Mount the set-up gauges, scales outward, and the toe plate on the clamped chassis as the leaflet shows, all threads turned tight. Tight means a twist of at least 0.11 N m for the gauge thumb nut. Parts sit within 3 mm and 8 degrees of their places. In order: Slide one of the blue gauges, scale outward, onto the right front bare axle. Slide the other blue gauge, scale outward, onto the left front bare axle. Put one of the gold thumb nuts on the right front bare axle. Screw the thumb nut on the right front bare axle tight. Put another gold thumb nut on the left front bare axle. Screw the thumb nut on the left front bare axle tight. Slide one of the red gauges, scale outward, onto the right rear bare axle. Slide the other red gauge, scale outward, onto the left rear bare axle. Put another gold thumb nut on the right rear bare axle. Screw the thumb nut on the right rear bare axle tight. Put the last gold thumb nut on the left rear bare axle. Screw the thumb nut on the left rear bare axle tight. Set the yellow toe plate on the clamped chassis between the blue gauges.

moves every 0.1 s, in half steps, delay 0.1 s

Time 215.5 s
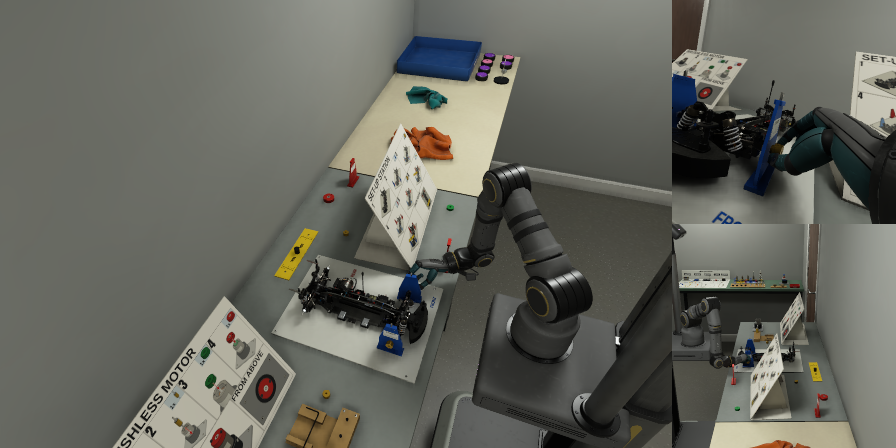C543 R540754451436563457423444532006t513527604i513554605m505536560e588665451

R496498502493500481500t502523491i503480492m500500497
R491494504476500443500t502521492i503481493
R488492508464500418500m500500497
R485494509456500397500
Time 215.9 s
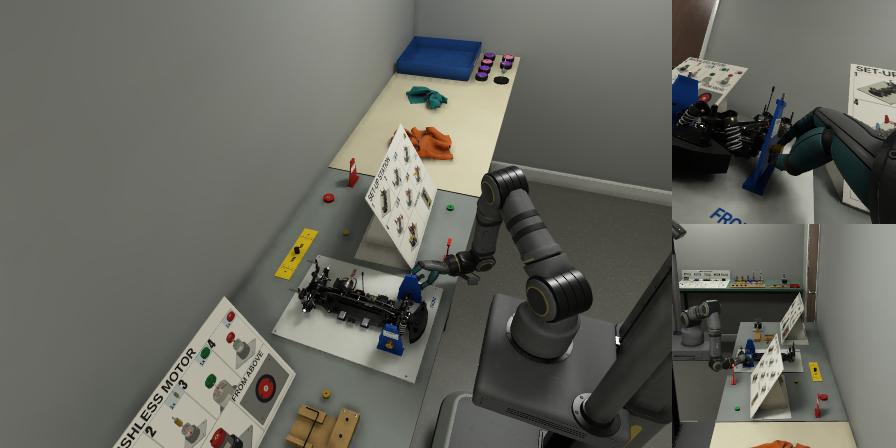C543 R540754451437564457422445532004t513528604i513553604m506536559e587664450

R483498510452500383500m500500497
R485502509451500375500
R484506508452502372500
R487510506457502379500m500500498
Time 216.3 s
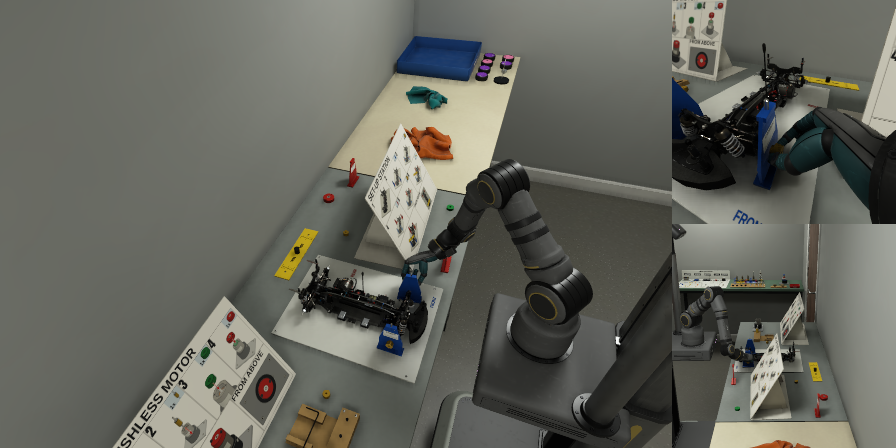C543 R539754452486574435408514536004t513528604i513553604m506536556e578651435

R488512503462500390500
R492512502469500411500
R496510500476500434500t500516494i502486496m500501499
R501504497493500477500t500506498i501496499m500501500e475528494
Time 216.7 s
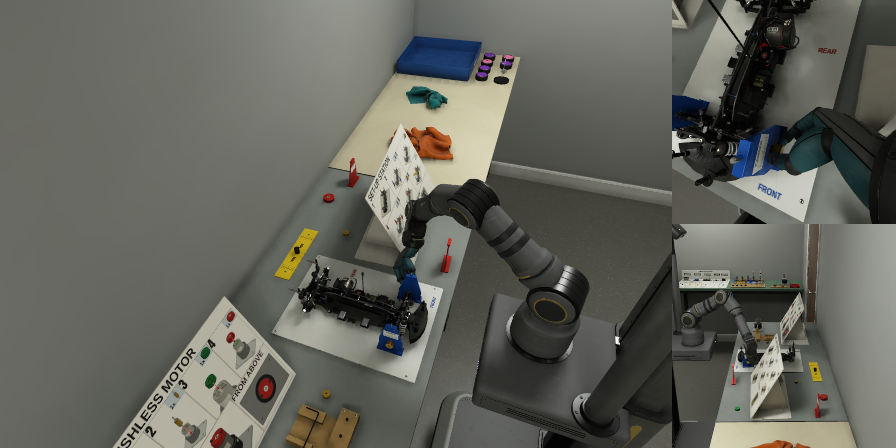C543 R538754452529550418439576524004t514528604i513553604m506536554e563661431

R505500497508500516500t501500500i500501500m500500501
R507496497524500557500t501500500i500502500
R510494498534502581500t500499500i500502500
R513490499544502603500t500499500i500502500
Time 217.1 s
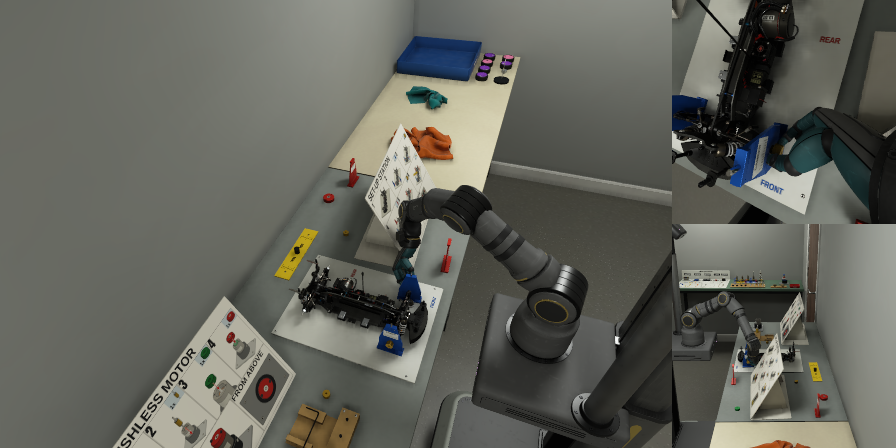C543 R538755452525555420433569527008t514525605i513555604m506537554e565657430

R515492500549502614500t500497499i500504500
R517494499552500621500i500503500
R516498497552500621500t499503500i500500501m500500508
R514502496551502615500t499503501i500498501
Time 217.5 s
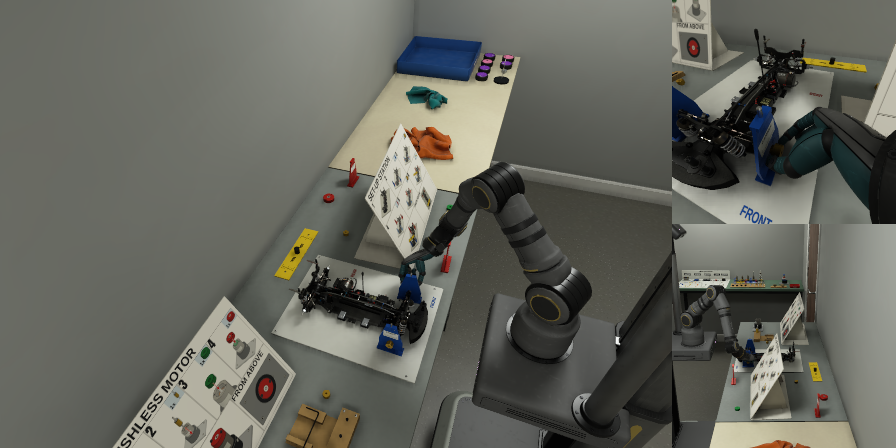C543 R539754452483575436408512537012t514523604i513558604m506537555e578651435

R512506497547504606500i500497501
R509506496538502586500t499502500i500495500
R507506497527502562500i500498500
R502502499508500523500t500508498i501493498m500500499
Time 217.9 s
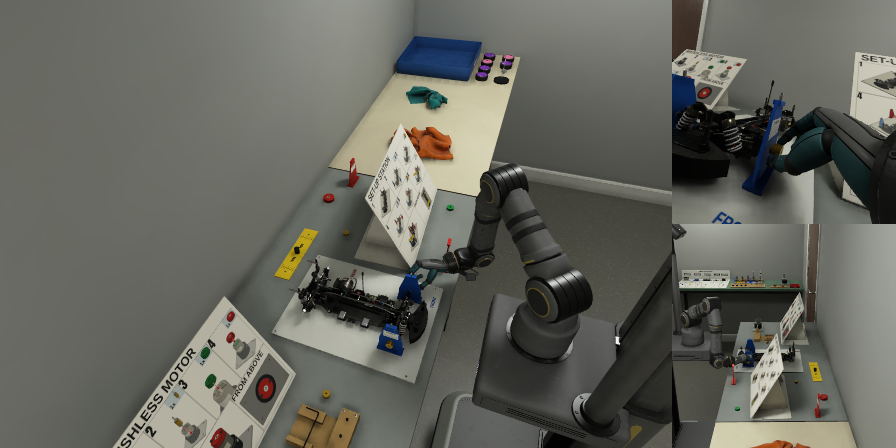C543 R540754452435563457424444532008t513526605i513555606m506536562e587665450

R496498502492500482500t501516495i502485495m500500497
R491494504476498443500t501517494i502484494
R488494508466498417500m500500497
R485494509456498397500t501514495i502488496m500500497
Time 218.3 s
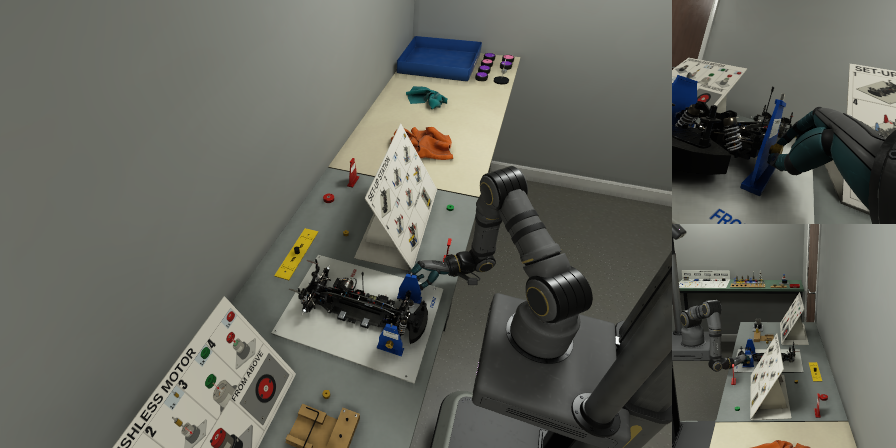C543 R540754452437564457423445532005t513528604i513553605m506537560e587664450

R485498509452500383500t501516494i502486495
R485502509451500375500t502518493i503483494m500500497
R485506507453502374500t502520492i504481493
R487508506456502382500t502522491i504479491m500500497
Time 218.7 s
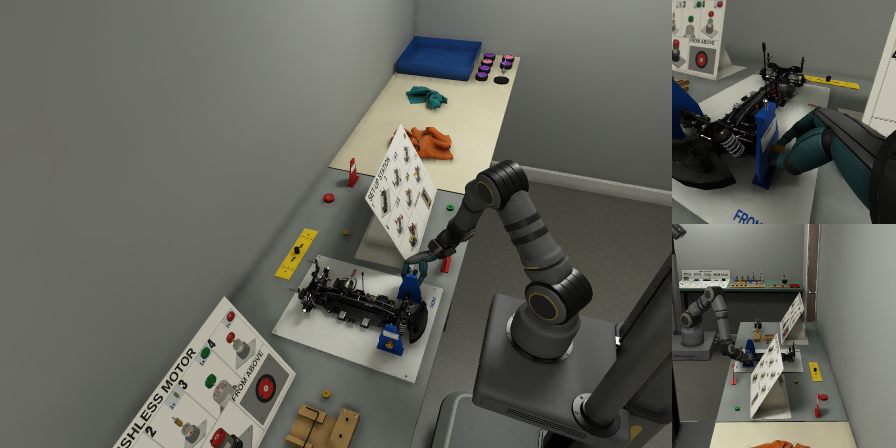C543 R539754452494573432410526535004t514528604i513553605m506537556e574651432

R488510503461502392500t501522491
R491510500468500413500i500480492m500500498
R494508496475500437500t501518494i498484494
R498502496490500478500t501507498i498495498m500500501
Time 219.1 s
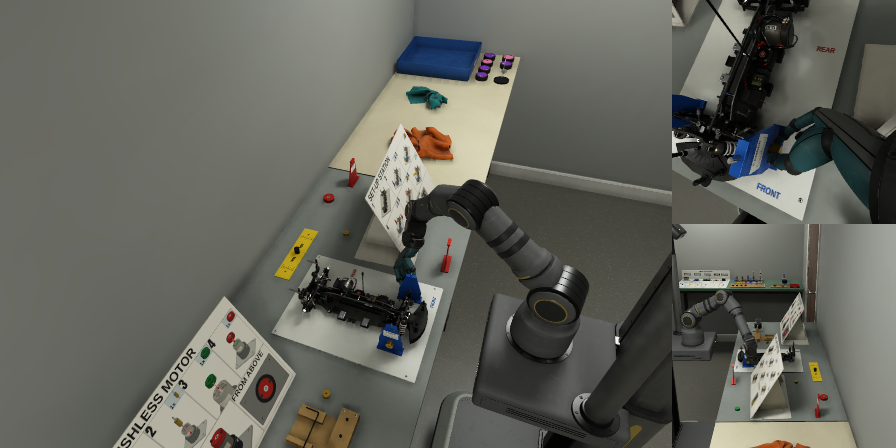C543 R538755453532547418444579524004t513527605i520551605m506537554e560664430

R503498496504500518500t501500499i499502500
R507494497521500559500t501500499i501502500
R510492498533500584500t501499500i501502501
R512490497542500604500t500499500i501502500
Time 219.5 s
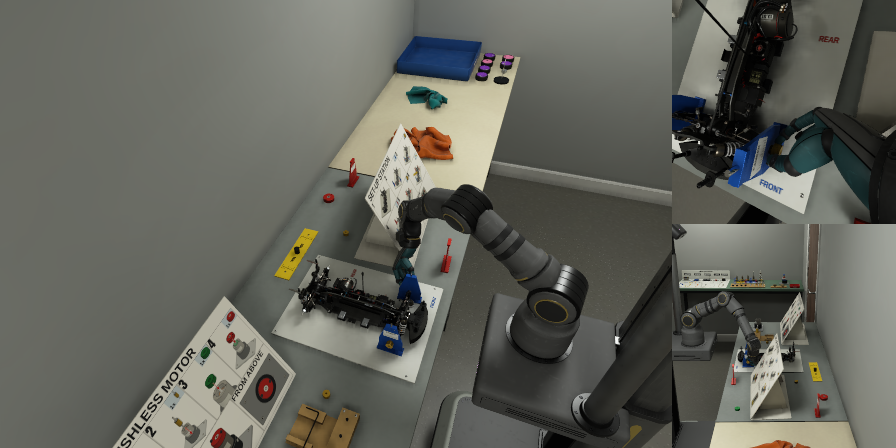C543 R538755452525555420434570527008t514525604i518554605m506537555e566657430

R514492498547500615500t500497500i501504500
R516494497550500622500t500498500
R516498497553502623500t498503500i496503501m499500508
R514502496550502616500i494494500
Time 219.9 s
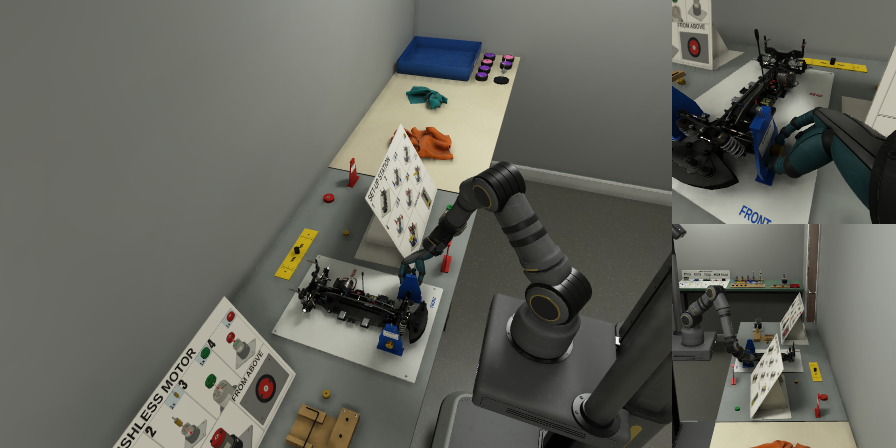C543 R539754452484575436408512537012t514523604i519557605m506537555e579651435

R511506495546504604500t499504499i495500499m500500505
R508506494538502586500t501512497i499491497m500500499
R506506495527502562500t502519494i502486495m500500497
R502502499508500523500t502522491i502482493
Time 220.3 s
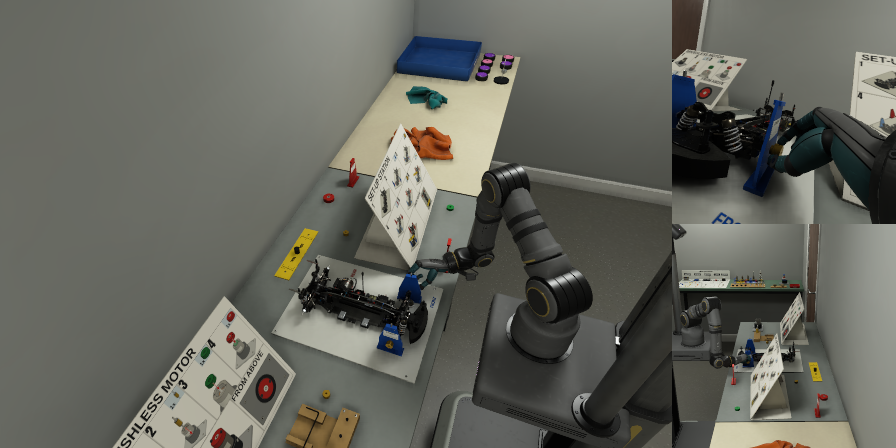C543 R540754451432561459427439531005t513528604i514554604m505536561e589668453

R495498503492500482500i502483494m500500497
R490494507476498443500t502521492
R486494509466498417500m500500497
R485494509456498395500t502521491
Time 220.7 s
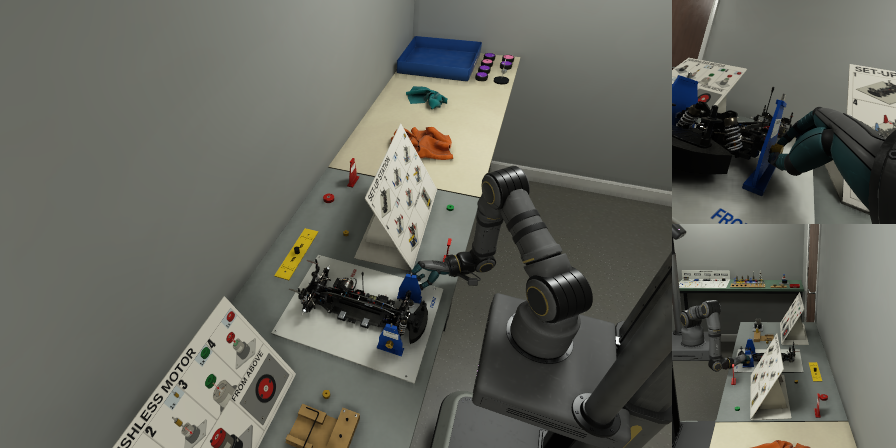C543 R540754451436564457423445532004t513529604i513553604m505536558e588664450

R483498510451500381500m500500497
R483502510451500375500
R484506508454502373500t501520492i503482493m500500498
R485510507457502379500
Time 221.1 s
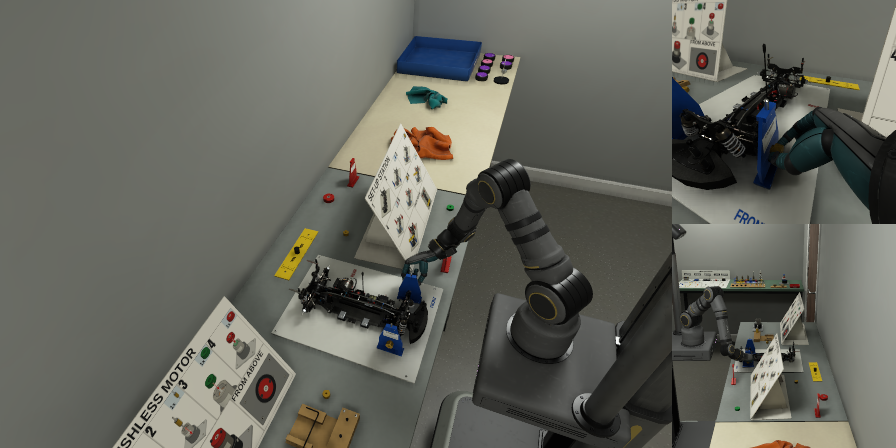C543 R539754452486574434408515536003t514530604i513554604m505537554e578651435

R488512503462500390500
R492512502469500409500m500501499
R496512500477500431500
R497508499487500458500
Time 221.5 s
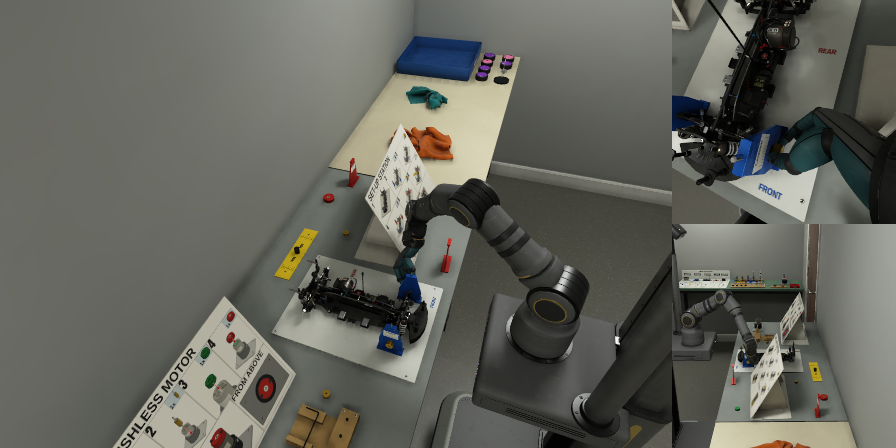C543 R538754452531546417443579522004t514529604i513553604m505537553e561664431

hold
hold
hold
R505502497509500515500t500517494i502487496
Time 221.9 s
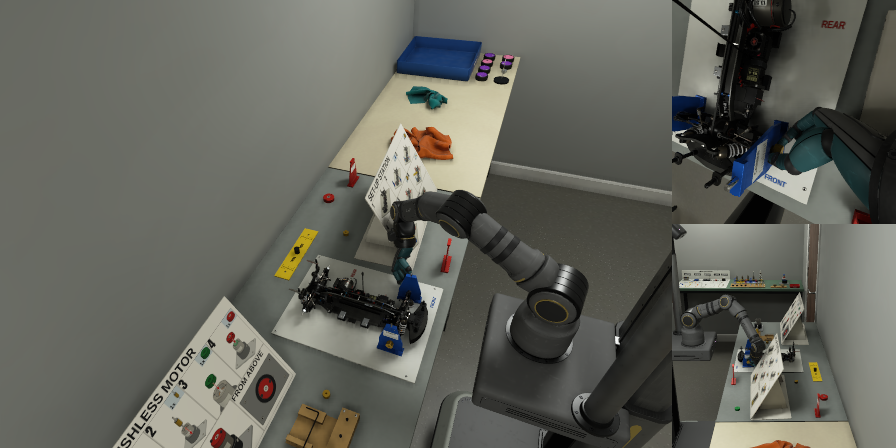C543 R538754452537538415454587519004t513528604i513553604m505537553e559667431

R507498497517500536500t500506498i501496499
R510496498527500562500t500499500i500501500
R512494497536500582500t500499500i500501500
R513492499544500603500t500499500i500502500
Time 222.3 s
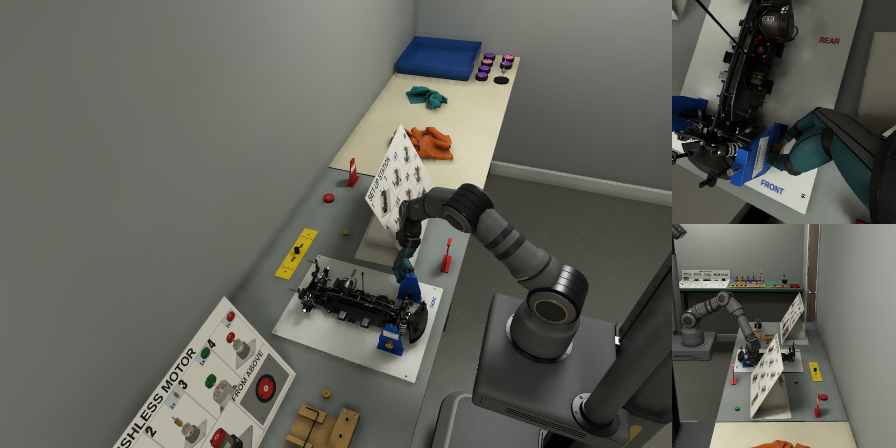C543 R538754452525554420433570527007t514526604i513554604m505537553e566657430

R515492500549502614500t500499500i500502500
R515494500552500621500t500497500i500503500
R516498497554502621500t499502500i500501501m500499510e567532577
R514502496551502615500i500499501
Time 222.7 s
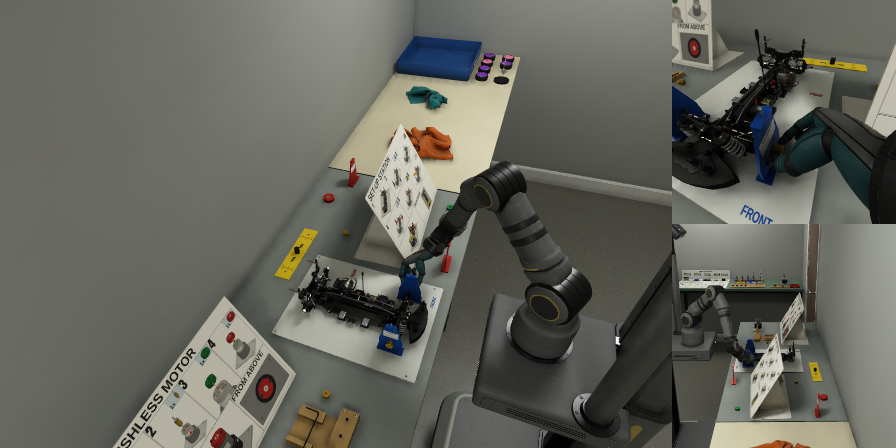C543 R539754452484575436408512537010t514525605i513557604m505537553e579650435

R512506497546504604500i500498501
R509508496538502586500i500496500
R505506497527502562500t499500500i500495500
R502502499508500523500t500505499i500495499
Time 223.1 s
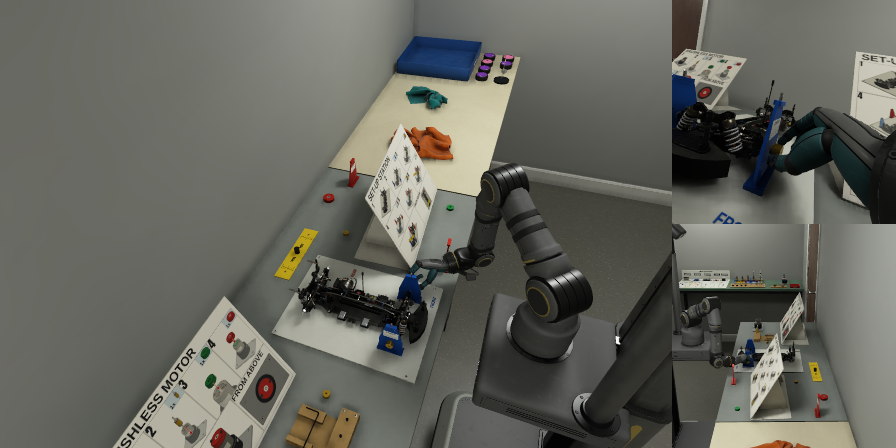C543 R540754451436564457423444532008t513526605i513556605m505536562e587664450

R496498502492498482500t501514495i502488496m500500498
R493494503476498443500t502522491i503481492m500500497
R488492508466498417500i503481492
R486494509456500397500t502522491i504480492m500500497
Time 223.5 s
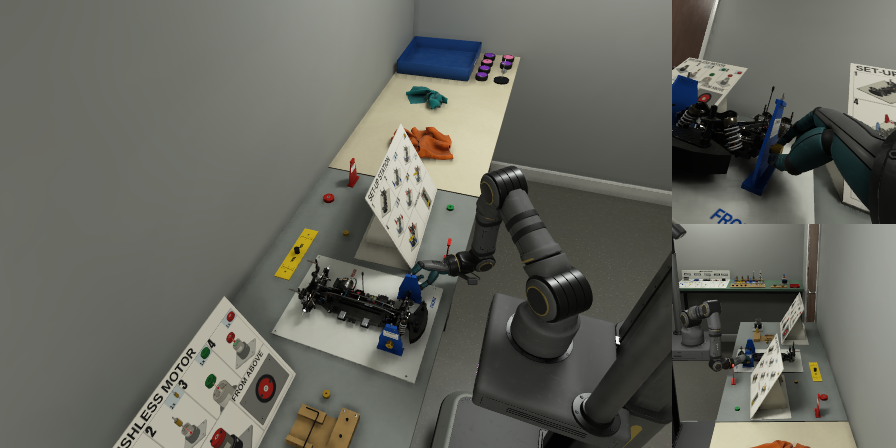C543 R540754451437564456422446532004t513528604i513553605m505537561e587664450

R485498509453500385500
R484502508452500377500m500500497
R483504506453500374500
R485508505456500382500
